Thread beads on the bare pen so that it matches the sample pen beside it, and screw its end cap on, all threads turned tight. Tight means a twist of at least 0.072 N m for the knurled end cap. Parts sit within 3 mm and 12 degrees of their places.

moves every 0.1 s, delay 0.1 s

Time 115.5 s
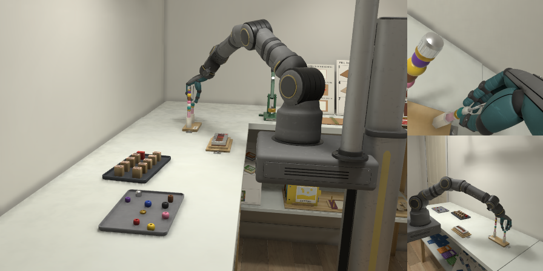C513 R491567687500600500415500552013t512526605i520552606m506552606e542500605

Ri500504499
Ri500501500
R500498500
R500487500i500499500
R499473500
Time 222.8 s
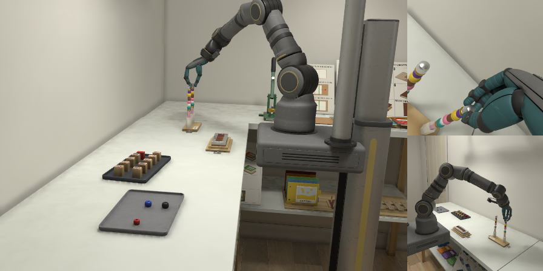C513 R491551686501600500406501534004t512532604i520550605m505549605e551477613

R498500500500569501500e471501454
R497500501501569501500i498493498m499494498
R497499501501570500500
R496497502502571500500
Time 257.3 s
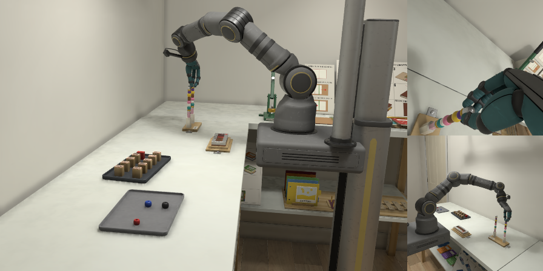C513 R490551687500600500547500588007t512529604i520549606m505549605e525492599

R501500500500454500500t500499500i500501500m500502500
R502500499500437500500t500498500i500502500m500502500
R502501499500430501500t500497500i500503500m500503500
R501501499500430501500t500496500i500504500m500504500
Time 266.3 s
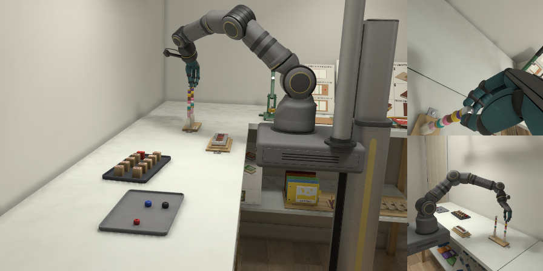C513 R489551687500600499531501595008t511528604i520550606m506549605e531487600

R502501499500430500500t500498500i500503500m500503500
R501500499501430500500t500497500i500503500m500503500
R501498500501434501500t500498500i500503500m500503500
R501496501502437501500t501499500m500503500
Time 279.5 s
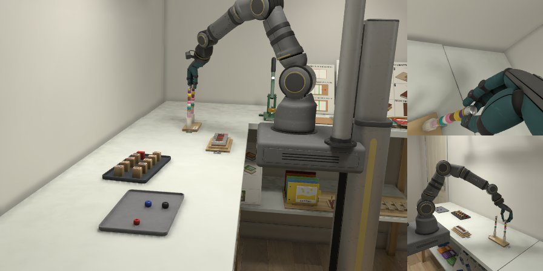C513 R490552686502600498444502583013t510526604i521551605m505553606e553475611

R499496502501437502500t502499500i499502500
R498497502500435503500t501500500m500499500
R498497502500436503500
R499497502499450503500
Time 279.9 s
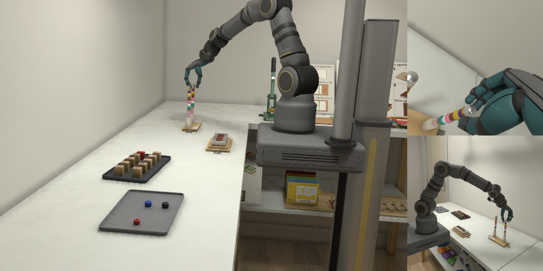C513 R491551686503600500404503529018t512524604i520555605m505555606e559479623

hold
R500499500499486502500
hold
hold
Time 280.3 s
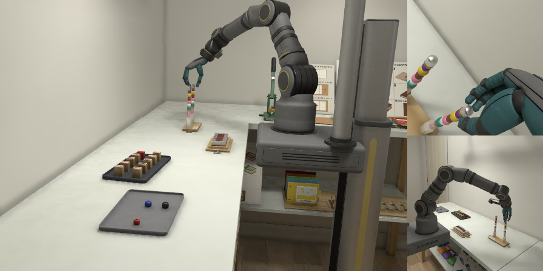C513 R491551687500600500400500495017t512524604i520555605m505554606e559482629

hold
R500500500t500501500i500498500m500498500
R500500500500501500500t500504500i500495500m500495500
Ri500495500m500494500
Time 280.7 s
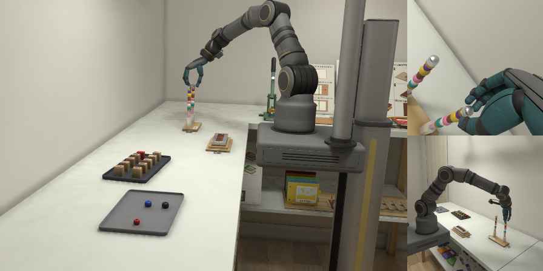C513 R491551687500600500400500494015t512525604i520553605m505553606e559483629

R500500499500503500500t500504500i500495500m501494500
R500499499500509500500t500504500i500494500m501494500
R500499498500518500500t500502501i500494500m500494500
R500500498500536499500t501503499i500498499m500498499
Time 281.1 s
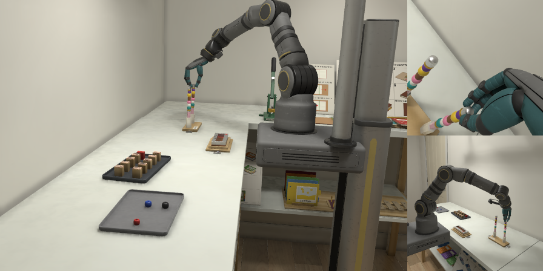C513 R491551687500600500400500502007t512527605i520548606m506547607e559481627

R500500498500553499500t502510497i499497498m499496497
R500501498500562499500t503516494i498495497m499493495
R499500499500562500500t503516494i498494497m499491495
R498499499501560501500t504515494i498491497m499490495
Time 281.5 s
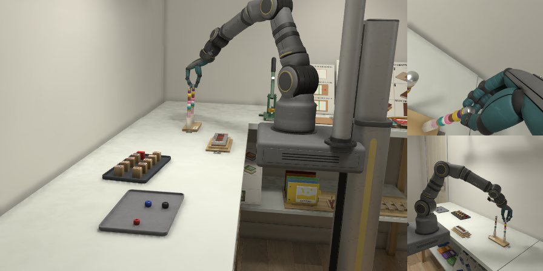C513 R491551686502600499418503558004t511530604i520548605m505548605e557476616

R497499500501559501500
R497499501502560501500t504514495
R498498502502565500500
R498497502503567499500
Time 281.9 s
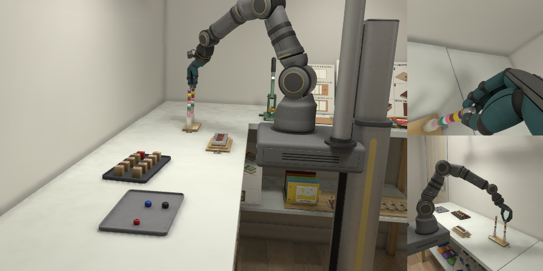C513 R490551686500600497470503595003t511530604i520546605m504547605e547477606

R498497502503553499500
R499497501503532499500
hold
Rt505513496i499495498m501492496
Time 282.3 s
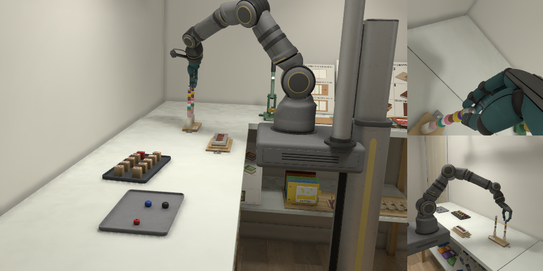C513 R490551686500600499515501599003t511530604i520546605m504547605e537482602

Rt505510497i499496498m501493497
hold
Ri498495498
Rt503511497
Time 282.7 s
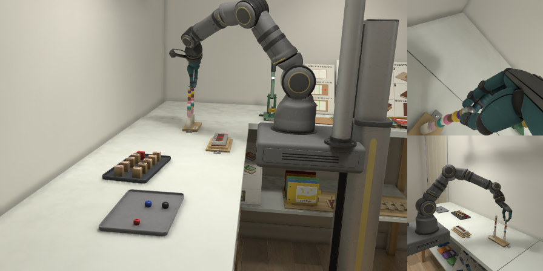C513 R490551686500600500516500599004t513530604i520547605m506547606e537482602

hold
R500498500
hold
hold
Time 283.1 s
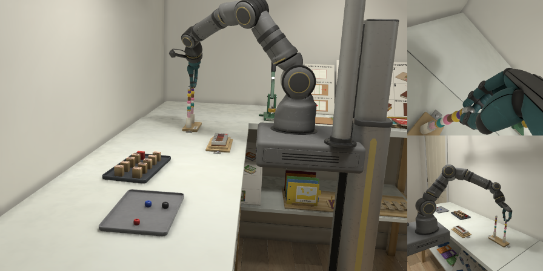C513 R490551686500600500516500599004t513530604i520548605m506547606e537482602

Rt501506498i499497499m499496498
R500499499500496500500t500501500i500499500m500499500
R501499499500480500500t500499500i500501500m500501500
R501500500500461500500t500498500i500502500m500502500
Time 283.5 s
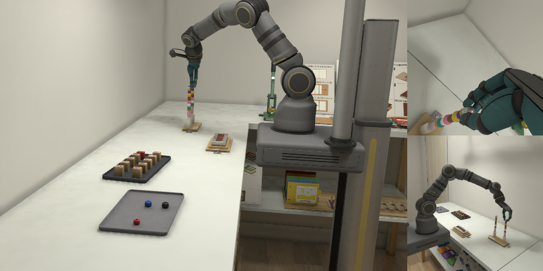C513 R490551686501600500511500599007t513528605i520548606m506548606e538481602

R501500500500446500500t500498500i500502500m500502500
R501500500500439500500t500498500i500503500m500503500
R501498500500438501500t500496500i500505500m500507500
R501497501501439501500t500497500
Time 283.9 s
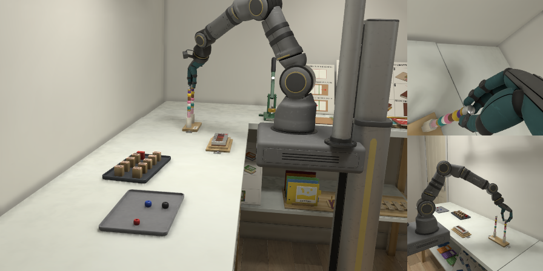C513 R490552686502600498452503587013t513526605i520552606m506551606e551475608

R501496502501438502500m500503500
R500497503501437502500i500501500
R499497503500435503500
R498497502500435503500
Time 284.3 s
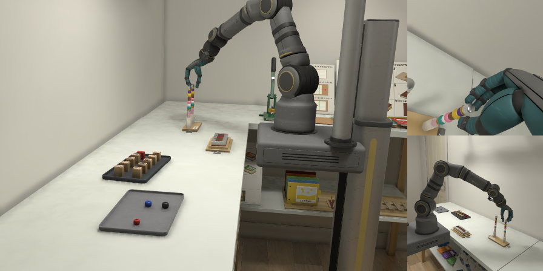C513 R491551686503600500405503530018t513524605i520555606m506555606e558477620

R499497501499450503500
R499498501499469502500
R500499500
hold
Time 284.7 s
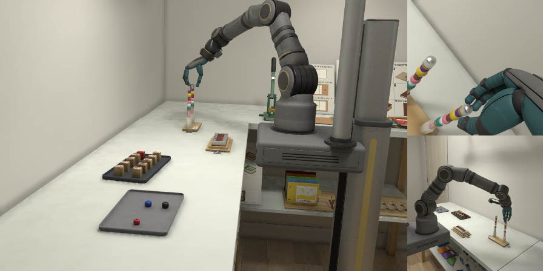C513 R490550687501600500400501495018t513524605i520555606m506555606e559482629

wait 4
R499500500
R499501500
hold
hold
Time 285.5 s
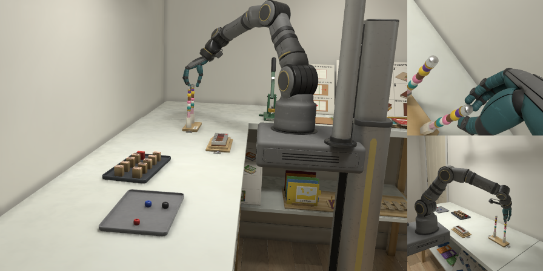C513 R490551687501600500400501494018t513524605i520555606m506555606e559483629

hold
R499500498500501501500t500503500i500497500m500497500
R499500497501501501500t500506500i500494500m500494500
Ri500494500m500494500
R500499499501502500500t500506499i500493499m500493499
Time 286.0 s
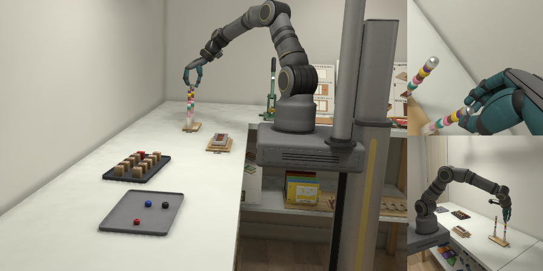C513 R490551686500600500400500495009t513528605i520550606m506550606e559482629

R501500500500509500500t500502500i500493500m500498499
R502500500500518500500i500497500m500498499
R501500499500536500500t501509498i499497499m499496498
R500500499500553500500t502515495i498495497m499493497
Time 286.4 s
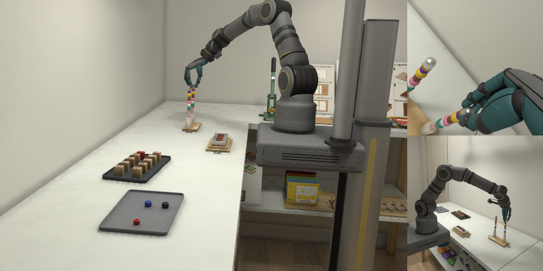C513 R491551686500600500401500512006t512528605i521547606m506549606e560480625

R499500499500561500500t503518493i498493497m499491496
R499499499500562501500i498493497
R498499500500560501500t504516494i498492497m500489496
R498499500500559501500m500489495
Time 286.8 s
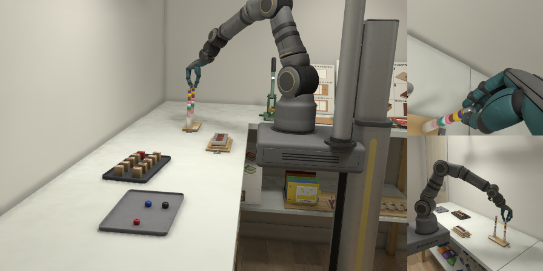C513 R491551686501600498435502576004t511531604i520547605m506549606e556475613

R497499501501560501500
R497499502502564500500
R498498502502567499500
R498497501503553499500
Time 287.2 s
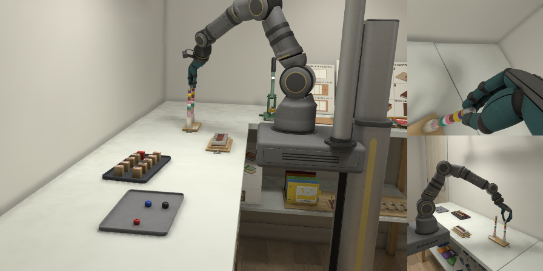C513 R490551686499600498498502600003t510531604i520546605m506549606e543478604

hold
R499498500t506516494
R500499500501505499500
hold
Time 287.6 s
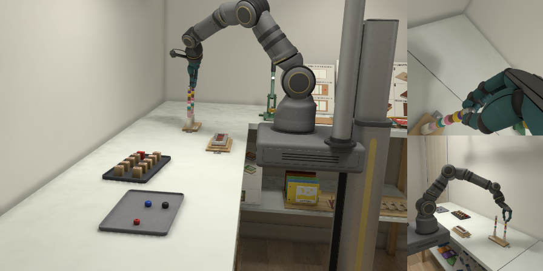C513 R490551686500600500516500599003t510531604i520546605m506549606e537482602

hold
R500499500500500500500t506513496i498494498m498491496
R501499499500496500500t502505498i499498499m499496498
R501499499500479500500t500499500i500501500m501500500
